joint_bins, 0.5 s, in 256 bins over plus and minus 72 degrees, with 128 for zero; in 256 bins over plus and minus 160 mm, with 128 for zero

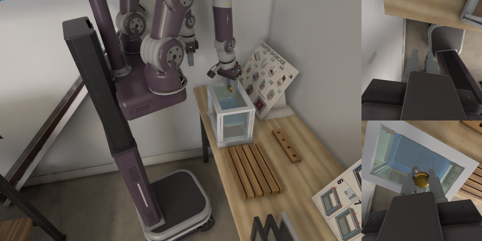R joints -18 27 33 113 7 -5 -6, 384 -84 256, 20 5 -98, 29 -96 1, 28. L joints 10 15 47 107 -2 11 -26, 341 240 263, 0 0 -100, -31 -95 0, 16. Torso joints 865. Base. Camera -127 -811 813, 25 73 -64, 90 -41 -12

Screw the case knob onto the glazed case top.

125 133 128 125 127 126 129 0 128 128 128 128 128 128 128 43 128 128 128 128
